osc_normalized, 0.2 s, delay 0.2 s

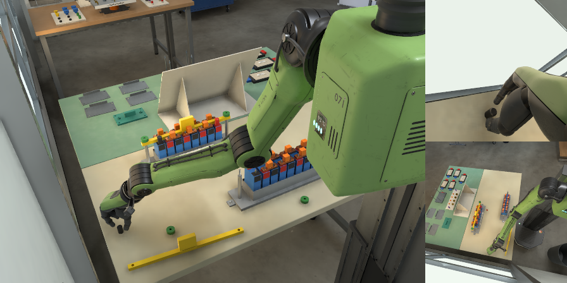R 515 -378 32, 0 0 -100, 84 -54 0, 16, tips 15 25 124, 15 69 125, 6 43 74, -10 40 66. Base. Camera 390 410 879, -16 -78 -60, -97 24 -4

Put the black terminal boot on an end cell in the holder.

[0.001, 0.000, -0.003, 0.000, 0.000, 0.000, 0.75, 0.001, 0.026, 0.000, 0.001, -0.023, 0.000, 0.000, 0.000, 0.000, 0.000, 0.000, 0.000, 0.000, 0.000, 0.000]
